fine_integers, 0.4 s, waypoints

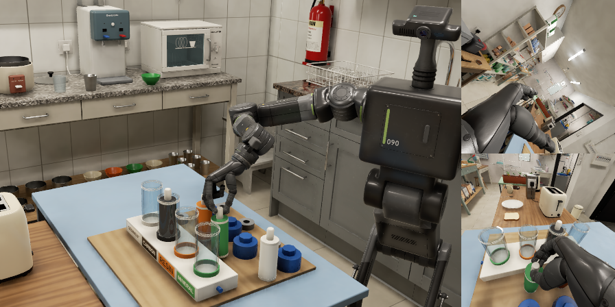R 511 -371 976, 40 26 -88, 55 -84 0, 11, tips 15 32 124, 24 59 125, 6 59 125, -10 40 62, -21 40 56. L 517 218 1236, 31 -94 16, -94 -33 -5, 96, tips 15 12 123, 21 -106 124, 4 -106 125, -13 -107 122, -28 -104 102. Base. Camera 1593 293 1610, -81 -47 -35, -52 85 4
51112,-37082,97569,-27915,-8359,-7077,1144,1504,3241,12360,2383,5889,12536,562,5882,12501,-984,4008,6220,-2079,3965,5617,51723,21820,123646,12870,-9794,15728,9600,1504,1197,12309,2112,-10564,12424,397,-10617,12530,-1256,-10691,12154,-2814,-10436,10223,0,0,0

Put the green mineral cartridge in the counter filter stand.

51045,-37161,105076,-27924,-8361,-7109,0,1691,4755,11833,2218,5046,12244,539,5112,12213,-980,4055,5800,-2081,3988,5377,51673,21882,123666,12861,-9790,15728,9600,1502,1195,12310,2112,-10562,12425,397,-10616,12531,-1257,-10692,12153,-2815,-10435,10223,-29,1,-1
